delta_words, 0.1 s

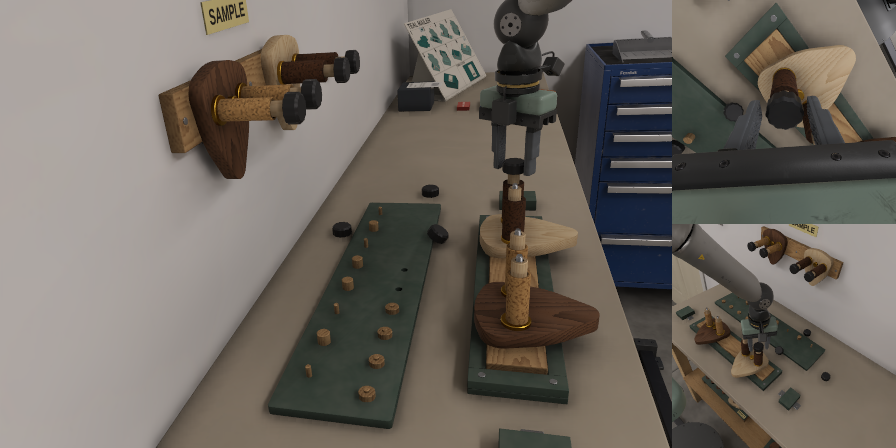R 265 329 884, 0 100 0, 65 0 -76, 47. Base. Camera 482, -4 42 91, 100 9 0

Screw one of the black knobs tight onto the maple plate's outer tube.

R right 1 ccw 27 B500500500
